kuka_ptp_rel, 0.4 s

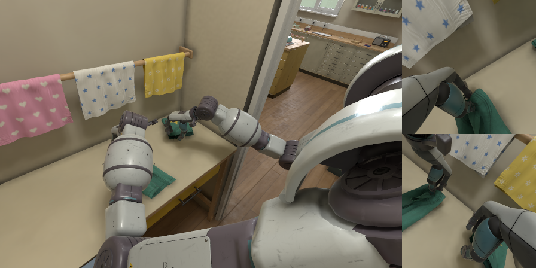R joints 25 23 -23 108 15 -69 19, 681 -144 892, 14 3 -99, 97 17 14, 46, tips 21 25 153, 30 91 155, 6 91 155. L joints 44 21 -42 88 12 -72 42, 776 80 869, 5 0 -100, -100 -3 -5, 0, tips 22 -47 154, 31 -67 155, 4 -59 154. Torso joints 563. Base. Camera 114 414 1526, 46 -64 -61, -75 -65 12

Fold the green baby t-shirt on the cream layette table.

R: GRIP(45.9)
L: PTP_REL {A1 -3.29, A2 2.45, A3 0.34, A4 8.23, A5 -5.08, A6 0.80, A7 2.78}
